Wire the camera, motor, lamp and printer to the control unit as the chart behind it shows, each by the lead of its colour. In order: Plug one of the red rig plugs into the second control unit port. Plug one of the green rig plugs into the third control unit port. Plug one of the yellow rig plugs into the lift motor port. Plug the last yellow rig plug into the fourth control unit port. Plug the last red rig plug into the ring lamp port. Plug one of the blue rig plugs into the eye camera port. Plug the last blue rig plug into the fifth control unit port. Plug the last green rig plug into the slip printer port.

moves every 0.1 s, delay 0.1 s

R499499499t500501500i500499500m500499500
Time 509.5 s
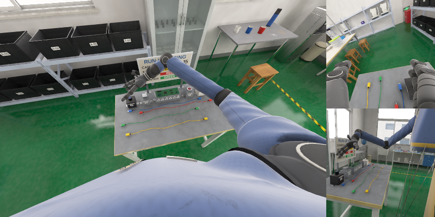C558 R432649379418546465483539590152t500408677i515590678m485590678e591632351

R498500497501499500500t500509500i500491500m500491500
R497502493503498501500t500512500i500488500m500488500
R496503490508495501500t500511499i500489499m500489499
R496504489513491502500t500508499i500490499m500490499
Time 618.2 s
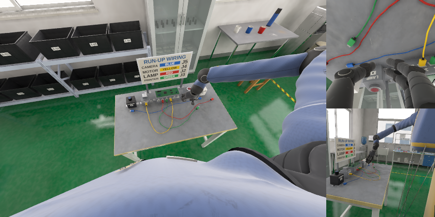C558 R559696400501593538401496512026t500475677i515523678m485524678e652566343

R557502511497521505500e526497471
R557501513491521506500e518493479
R555500513486521506500
R553500513483520506500
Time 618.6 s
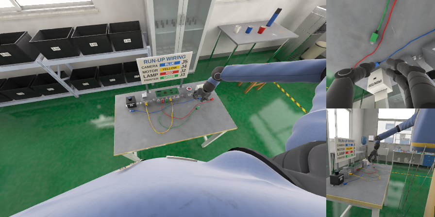C558 R585698406505595531411490545026t500475677i515523678m485524678e663564331

R551501512483519506500
R546503511486516504500
R538508510490512503500e493502509
R527514509493507501500e491506510
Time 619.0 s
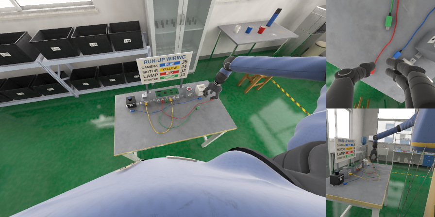C558 R608700411501600507428496570026t500475677i515523678m485524678e665563329

R518515508497503500500e491509510
R510515505499501500500
R505512503
R503508501
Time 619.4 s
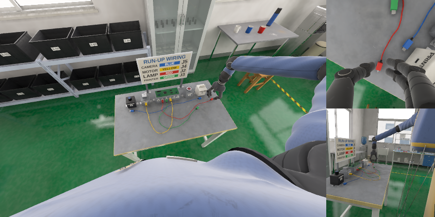C558 R617707414499600500433500575026t500475677i515523678m485524678e662565332

R502503501
hold
hold
hold
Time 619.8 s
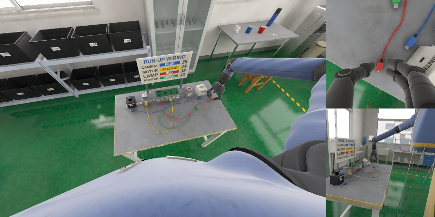C558 R618709415500600500433500574026t500475677i515523678m485524678e661567332

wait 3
R498498499
hold
R499498500
hold
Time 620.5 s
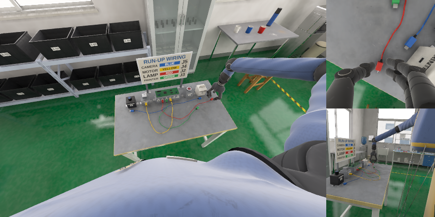C558 R618709415500600500433500574026t500475677i515523678m485524678e661567333

R499498499
R500500499500501500500
R501504499500502500500
R502509500500503500500
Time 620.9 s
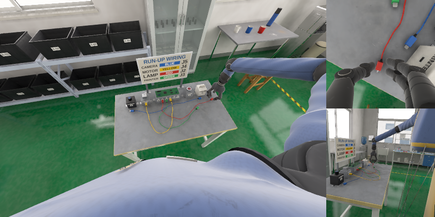C558 R618710415500600500434500575026t500475677i515523678m485524678e661567333

R504511501
R504511501500501499500
R502507501
R501503500
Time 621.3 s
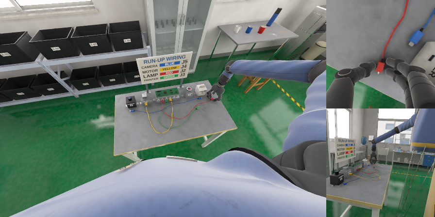C558 R620715416500600499436501577026t500475677i515523678m485524678e659570334

hold
Rt500505500i500495500m500496500
hold
Rt500505500m500495500
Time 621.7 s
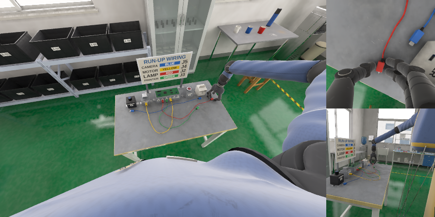C558 R621715417501600500436501577025t500476677i515522678m485523678e659570335

Rt500505500i500495500m500496500
Rt500505500i500495500m500496500
Rt500506500i500495500m500496500
R499502499501500501500t500501499i500501500m500496500
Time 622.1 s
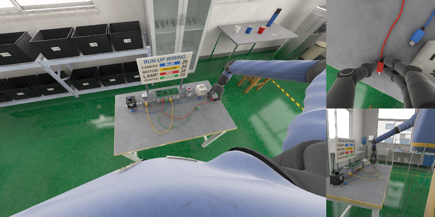C558 R621715417501600499436501577016t500479677i515517678m485518678e659570335

Rt500503499i500499499m500499500
Rt500507497i500495498m500497498
R499502499t500512496i500491497m500495498
Rt500514495i500490497m500492497
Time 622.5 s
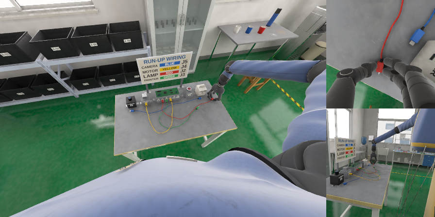C558 R621715417501600499436501577015t500479677i515517678m485516678e659570335

hold
hold
R499498499
R499492498t500510497i500493498m500494498
R499482497501499500500t500507498i500495498m500496499
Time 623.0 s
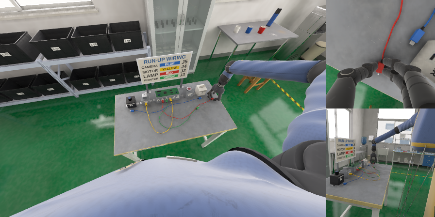C558 R621715417500600500436500577011t500482676i515515678m485515677e659570334

R497473496503497499500t500505499i500496499m500497499
R491469493508491497500e514484486
R484471490512486494500
R476479489514482492500
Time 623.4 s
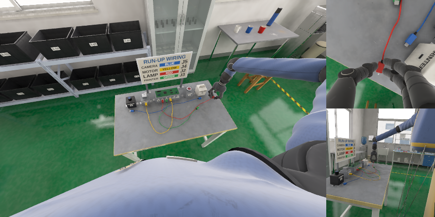C558 R620707415501600504433498574011t500482677i515515678m485516678e664565328

R468488488515479492500t500506498
R463495488514478491500t500507498i500495498m500495499
R460499487511477491500t500507497i500494498m500495498e498503502
R457500487505475492500t500507497e493502510
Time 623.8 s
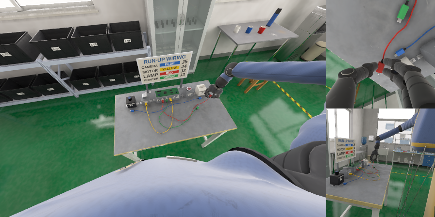C558 R606699411510595529412495547011t500482677i515516678m485516678e669563324

R455498487500474493500t500506498m500495498e488501516
R457498488493475495500t500507498e483498523
R460498490488476497500e478497527
R464499491484478499500e475496529
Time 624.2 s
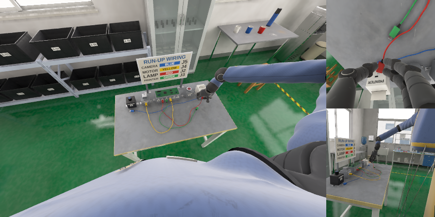C558 R587700406507594533401504509011t500482677i515516678m485516678e663562331

R467498492483480500500t500507497e472496530
R470500495484482500500e469498531
R473503499485485500500
R480508507489490501500
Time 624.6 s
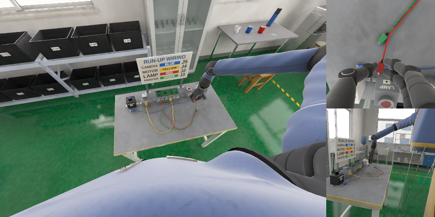C558 R572700403501599512403504476011t500483677i515516678m485516678e651560344

R487512515493494501500
R493510516497497500500t500506498
R496505515t500505498i500495498m500496499
R497501510500500500500
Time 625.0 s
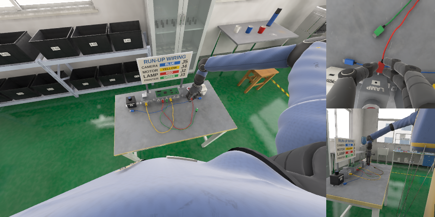C558 R566705408500600500406500465011t500483676i515516678m485516678e641563353

R498498506
R498498504
R498498503
hold
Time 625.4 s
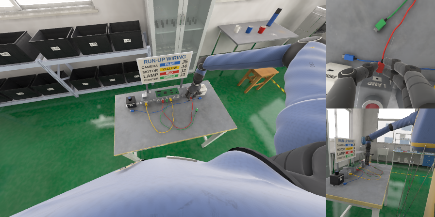C558 R566706411500600500406500465011t500482677i515515678m485516678e639563355

R499498500
hold
hold
R499499499
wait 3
R499498500500498500500
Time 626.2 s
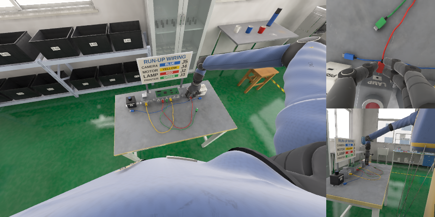C558 R565706412500600500406500465011t500482677i515515678m485516678e638564355

R499498502500496500500
R499498503500495500500
R499498502500496499500
R499498502
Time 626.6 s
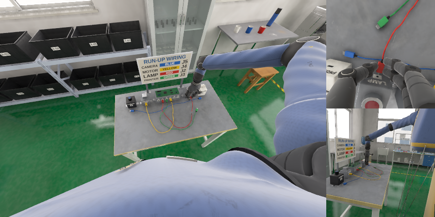C558 R565706413500600500408500460011t500482677i515515678m485516678e638563355

R499498502500499500500
R499498503
R499498503
hold
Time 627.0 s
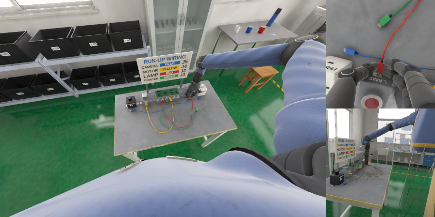C558 R565705414500600500409500458011t500482677i515515678m485516678e636563356

R499499501t500506498
Rt500507498i500494498m500495498
R499498500m500494498
R499498500t500508497i500493498m500493498e499498501
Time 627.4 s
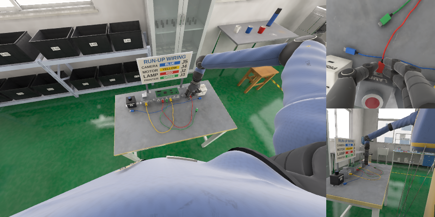C558 R565706415500600499409500458011t500483676i515516678m485516678e636563357

R499498502t500511496i500490497m500491497
R498498505t500512495i500490496
R498498507m500490496
R498498508
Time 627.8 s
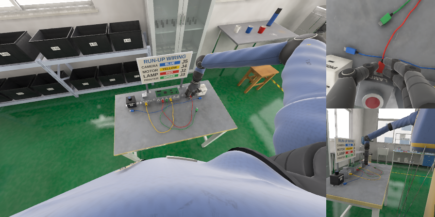C558 R565705416500600499409500458010t500483676i515516679m485516678e635562357

R497498509
R497498510
R497498509
R497498511
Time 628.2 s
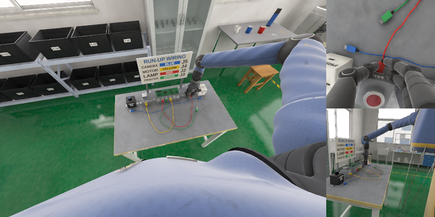C558 R565705418500600499409500458010t500485676i515516678m485517678e634562359

R499499499
R499498499
hold
hold
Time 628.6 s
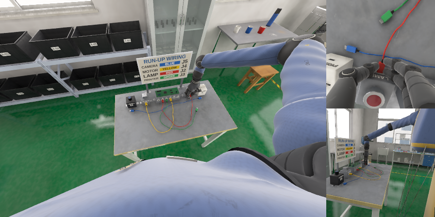C558 R565705418500600500409500459010t500485676i515516678m485517678e635563358

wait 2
R498498500m500489496
R498498499t500505498i500494498m500493498
Rt500498500i500501499m500499499
R498498498t500494501i500504500m500503500
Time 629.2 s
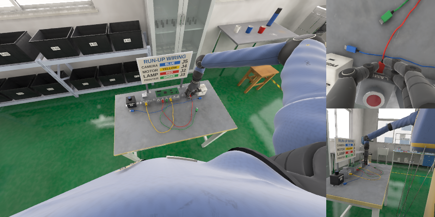C558 R565705417500600500409500459010t500484676i515516678m485517678e635563357

Ri500505500
R499498498t500495501m500503500
R499494497i500502500m500501500
R499489494t500494500i500504500m500504500
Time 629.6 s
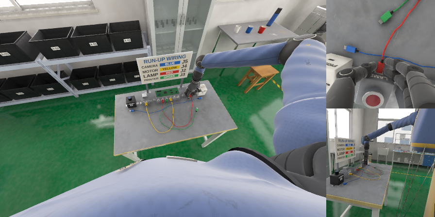C558 R565705417500600500409500459020t500478677i515520678m485520678e635562357

R501483488501500500500t500496500i500503500m500503500
R505478482504502500500t500498500
R516478477510505499500t500501500
R528481478515509499500e543492463
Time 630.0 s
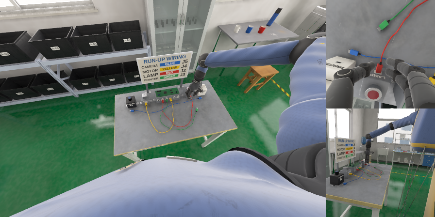C558 R567697411500600505408502461027t500474677i515523678m485523678e641559353

R536487493511510500500e534495468
R539494511502510500500e519497482
R535501520493510501500e503501497
R528505521488508502500e492502508
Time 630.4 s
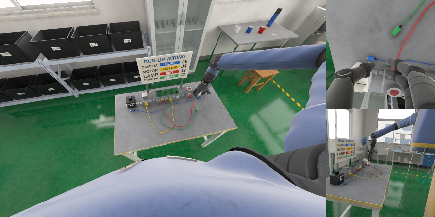C558 R581693411503599517404507474026t500475677i515523678m485523678e655556342

R519510518489506502500
R511513514492504501500
R505512508
R501509505
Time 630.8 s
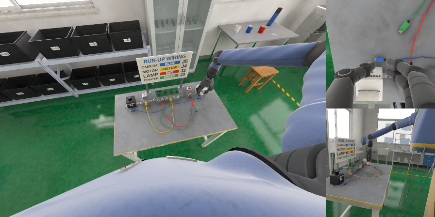C558 R591698418500600500401500483026t500475677i515523678m485523678e651558345

R499506503
R498504501500500500500
hold
R499499500
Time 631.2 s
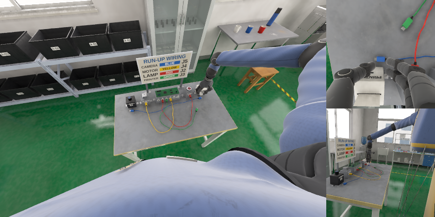C558 R591702420500600499401500483026t500475677i515523678m485523678e648560347

hold
hold
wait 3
R500498498
hold
